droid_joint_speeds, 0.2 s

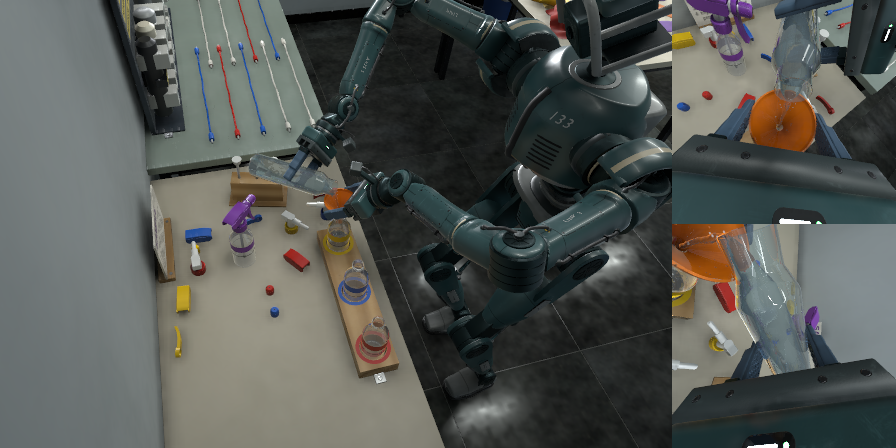R joints 114 37 -145 99 -28 -13 56, 608 -150 204, 70 50 -52, 47 24 85, 55. L joints 93 20 -110 101 -134 37 -119, 520 -69 188, 51 -53 -68, -72 -69 0, 79. Torso joints 403. Base. Camera 785 681 1087, -21 -60 -78, -96 28 4

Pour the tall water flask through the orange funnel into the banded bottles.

[-0.01, 0.01, 0.02, -0.02, 0.00, 0.04, 0.01, 0.55, 0.00, 0.00, 0.00, 0.00, 0.00, 0.00, 0.00, 0.33, 0.000, 0.000, 0.000, 0.00]
